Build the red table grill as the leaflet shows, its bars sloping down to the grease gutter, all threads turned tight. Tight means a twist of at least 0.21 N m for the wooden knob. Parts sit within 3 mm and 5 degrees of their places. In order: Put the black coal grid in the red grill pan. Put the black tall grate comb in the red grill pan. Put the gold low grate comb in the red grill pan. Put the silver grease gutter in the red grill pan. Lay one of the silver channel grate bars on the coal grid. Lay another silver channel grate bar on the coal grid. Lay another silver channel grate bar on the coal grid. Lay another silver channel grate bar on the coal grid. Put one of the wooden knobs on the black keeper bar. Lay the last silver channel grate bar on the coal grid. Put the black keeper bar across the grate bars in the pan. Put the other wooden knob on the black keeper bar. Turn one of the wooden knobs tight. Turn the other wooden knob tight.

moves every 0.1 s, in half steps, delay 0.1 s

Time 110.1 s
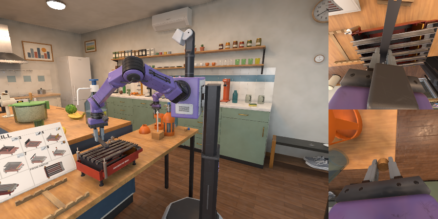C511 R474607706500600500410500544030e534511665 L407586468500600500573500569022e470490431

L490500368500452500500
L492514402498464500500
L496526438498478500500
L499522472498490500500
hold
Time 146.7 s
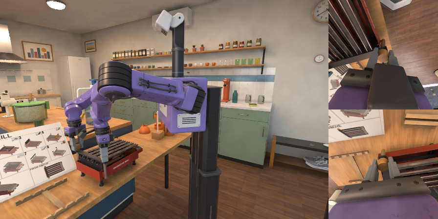C511 R381594462500600500569500573030e430500518 L429594433500600500530500404030e468501368

R498498500500630500500 L502500500500630498500e504536481
R498498500500628500500 L502500500500630500500
R498498500500628500500 L502498500500630500500e504536485
R498498500500630500500 L500498500500628500500
R498498500500622500500e508486483 L500498500500622500500
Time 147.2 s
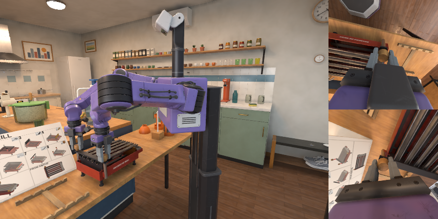C511 R381594462500600500597500477030e431498516 L429594433500600500432500427030e469509365

R498498500500584500500 L500498500500582500500
L500498500500540500500
hold
hold
hold
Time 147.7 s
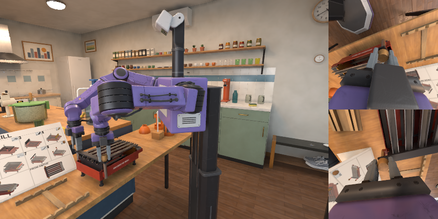C511 R381594462500600500582500443030e431497514 L429594433500600500410500456030e469512364

R500498500500500500500
hold
L500498498
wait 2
R500498500500452500512 L498496498500452500512e498490504
R500498500500406500500 L498496498500406500500
R500500500502376500500 L500498498500376500500e495472513
R500500502502372500500 L502500500500372498500
R500500500500370500500 L502500502500370500500e496470515
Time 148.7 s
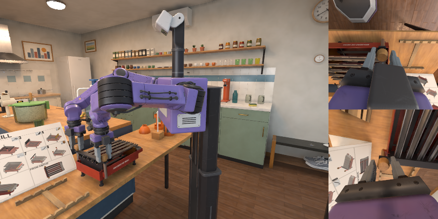C511 R381594462500600500600500497042e431499516 L429594432500600500448500414042e469507366

R500500500500370498500 L500498500500370500500
R502500500500372498500 L500500500500370500500e496468517
R500500500500372500500 L500500500500372500500
R500500502500372500500 L500500500500372500500e496466521
R500500500500370500500 L502500500500372500500
